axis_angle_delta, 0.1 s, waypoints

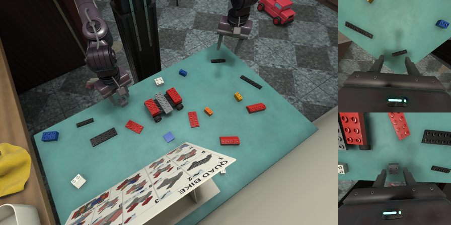R 193 -242 45, 0 0 -100, 12 -99 0, 48. L 255 223 96, 0 0 -100, -78 -62 0, 60. Base. Camera 627 -283 644, -41 24 -88, 54 84 -2

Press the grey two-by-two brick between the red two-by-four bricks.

right position: -0.2 0.1 -0.2; rotation: 0.03 0.13 -0.99 0.4
left position: 0.0 0.0 0.0; rotation: -0.25 0.44 -0.86 0.1
base: 0.0 0.0 0.0
